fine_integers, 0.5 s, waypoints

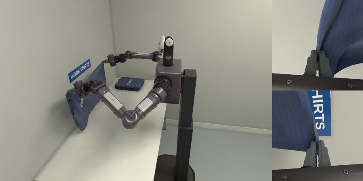R 703 -333 1300, 97 -9 -24, 24 -2 97, 3. L 710 289 1301, 95 -6 -30, -30 3 -95, 4. Base. Camera -23 1327 1909, 21 -86 -47, -97 -22 -4
70325,-33336,129986,14320,13137,10207,332,70989,28936,130066,-13853,14903,-10884,380,0,0,0

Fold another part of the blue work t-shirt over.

65634,-33329,126869,15272,14481,9574,602,66373,29029,126989,-14544,16062,-10277,13,-1,0,0
